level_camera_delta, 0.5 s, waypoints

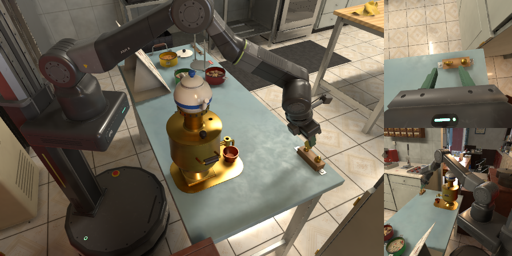R 375 615 603, 42 89 17, 37 1 -93, 52. Camera 722, -3 68 74, 100 4 0

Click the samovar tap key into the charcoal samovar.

R527555510499499500500
